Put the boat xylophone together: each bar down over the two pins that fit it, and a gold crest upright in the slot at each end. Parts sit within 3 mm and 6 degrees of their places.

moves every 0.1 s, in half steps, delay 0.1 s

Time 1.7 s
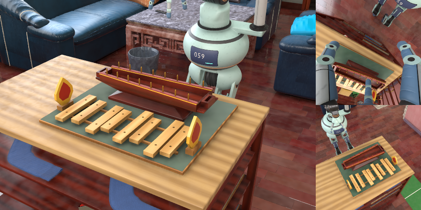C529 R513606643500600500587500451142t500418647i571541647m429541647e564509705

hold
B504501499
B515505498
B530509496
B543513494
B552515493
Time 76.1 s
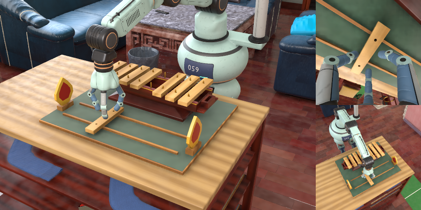C529 R460661530500600500587500450054t500465646i531517646m470518646e508578600

R502508501
R502518501
R503526499
R501530498t500504500i497498500m503498500
R500528500t500503499i496498499m503497499
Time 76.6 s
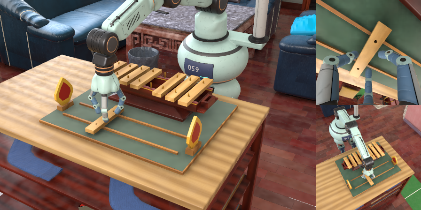C529 R460666530500600500587500450053t500466646i530517646m470518646e508580599

R500522500t500503500i497499500m502498500
R500512500t500502500i497498500m503498500
Rt500506499i494496499m507496499
Rt500509498i490494497m510494497
hold
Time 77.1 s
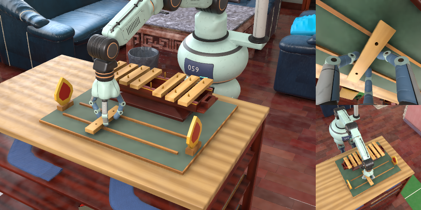C529 R460668530500600500587500450043t500469646i524515646m476515646e508581599

Rt500509498
Rt500510497i496494498m503494498
R500498500i498493499m503493499
R500486500t500510497
R500468500m502492499
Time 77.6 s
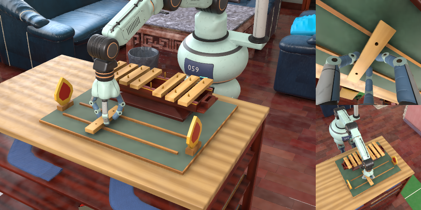C529 R460667530500600500587500450039t500469646i521515645m479515645e508581599

R499440502
R501418503
R503402502t500510497i499492498
R510400506
R529414519
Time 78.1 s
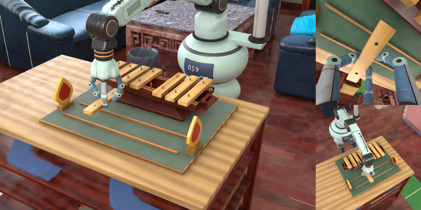C529 R461646531500600500587500450039t500469647i521514645m479514645e510569602

R547438534500502500500t500510497i495496497m505495497
R567464547
R582484558501502498500
R591496563
R589500562503502499500i498494499m503495499
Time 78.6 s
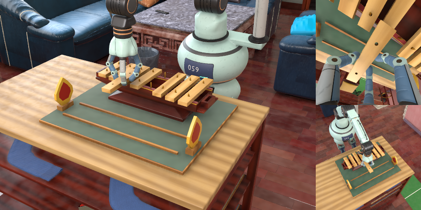C529 R480637544500600499586500449037t500469647i519515644m481514644e522542613

R591500563
R587500561
R579500556i496495498m503495498
R564502545
R542510528
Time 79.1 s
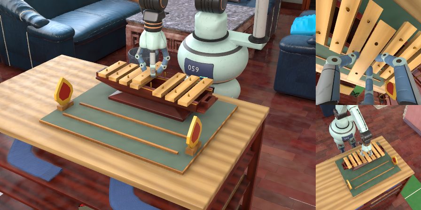C529 R500637558499600500585500448037t500469647i519514644m481514645e532529623

R522516515501502498500
R508514507
hold
R500500500
hold
hold
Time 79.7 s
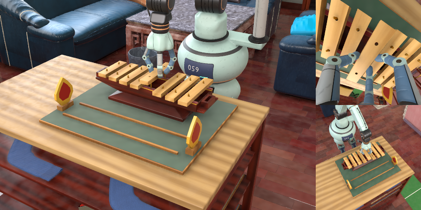C529 R504639561500600500585500447036t500469647i519514644m481514644e535527625

R502502501500498500500
R504504505
R504504505499498502500
R503506502
R502510501
R500516500
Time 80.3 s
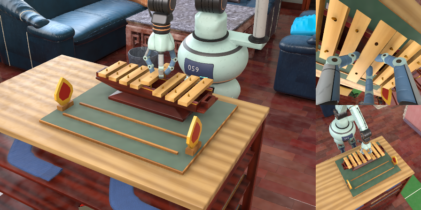C529 R505641562499600500586501449036t500469647i519514644m481514644e535527625

R500520500
R500520500
R500520500
R500518500
R500510500
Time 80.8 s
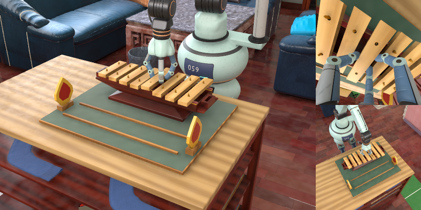C529 R505646562499600500586500449036t500469647i519514644m481514644e534529623

hold
hold
R499498502t500508498i498495499
Rt500503499i499498500m501498500
Rt500499500i501500500m499500500
Rt500497500i502501500m497501500
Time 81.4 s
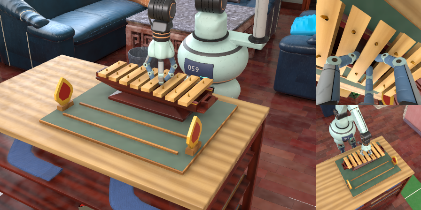C529 R505647562499600500586500449037t500469647i519515644m481514644e534529623

Ri503501500m497501500
R500496500i502501500m498501500
R498482499
R497468501t500507500i501497502m499497502
R488452500t500511500
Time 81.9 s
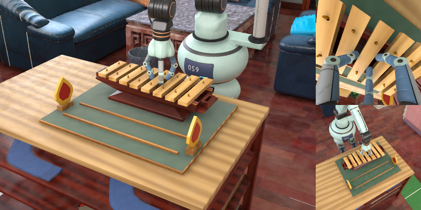C529 R505645562499600500586501449042t500466647i521516644m478516645e534528623

R473446499499500502500t500506500m500497502
R442460497496500502500t500505500i498497501m503497501
R414482497t500503499i496497499m505497499
R398496497496500502500t500503500i498499500m502499500
R392500496494500503500
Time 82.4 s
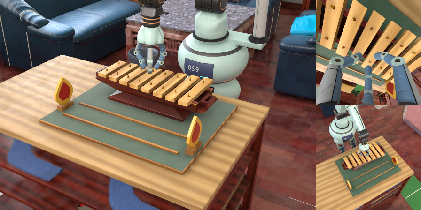C529 R490634561498600498586500449030t500476647i520511646m480511647e529528626

R389500497494500503500
R389500497495500504500
R390500495495500504500
R389500497493500505500
R389500497493500505500
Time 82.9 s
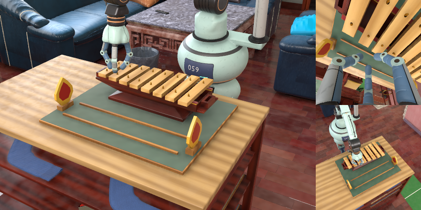C529 R460634560496600493586500449030t500477647i520512646m480512647e515538623

R389500497495500504500
R390502495495500504500
R393502494495500504500
R401500497495500504500
R416502498
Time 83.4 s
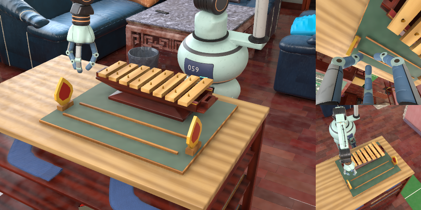C529 R431635559493599488586500449030t500477647i520512646m480512647e498556621

R444508498
R470514497
R489508499
R497502501499500502500
R500500500
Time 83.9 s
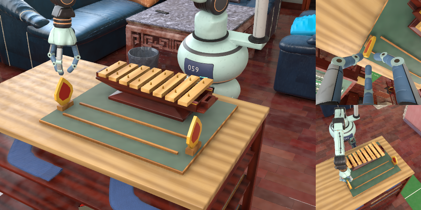C529 R420637558493599487586500449030t500477647i520512646m480512647e493566620

hold
R501502498
R498510495497500501500
R498520492496500502500
R498536492
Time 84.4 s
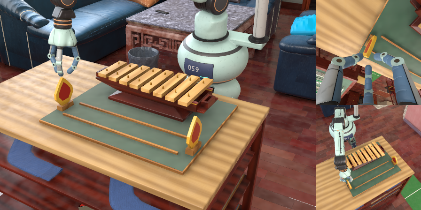C529 R420639558491599486586500449030t500477647i520512646m480512647e493566620

R498546495t500504500i496498500m503498500
R499552497t500505498i495497498m506497498
R500550500t500505500i497498500m504497500
R502542501t500504500i496498500m504497500
R500530500
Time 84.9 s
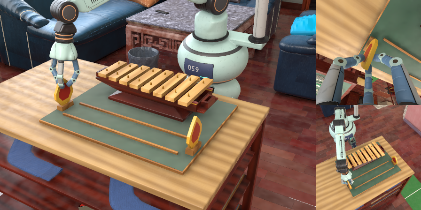C529 R419651557491599485586500449020t500483646i516510646m484509647e492570618

R500516500t500501500i500500501m501500500
Rt500506497i493496496m508495496
Rt500512495i487492493m514492492
Rt500513494i485491491m516490491
Rt500513493
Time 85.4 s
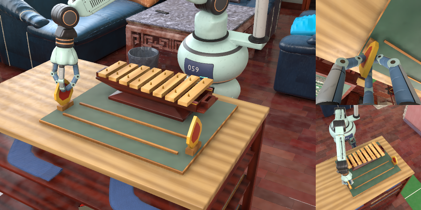C529 R419653557491599485586500449007t500486646i507507643m494507643e491571618

Rt500513493i491492493m510491492
R500498500t500515493i490492494m510491493
R500494500i490491493m511491492
R500486500
R500470500
R500450500
